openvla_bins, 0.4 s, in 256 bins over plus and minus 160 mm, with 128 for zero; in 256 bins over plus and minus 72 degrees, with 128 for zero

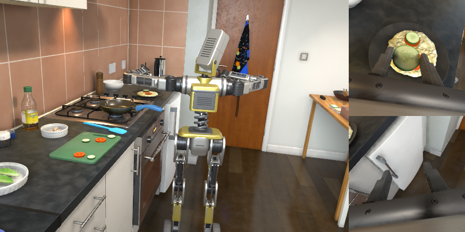R 297 -257 2530, -45 30 84, 87 -9 49, 60. L -254 -290 2569, -14 29 95, 99 2 14, 49. Base. Camera 618, 6 -96 -29

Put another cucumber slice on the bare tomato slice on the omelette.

128 128 128 128 128 128 140 148 165 171 130 135 130 114 128 128 128
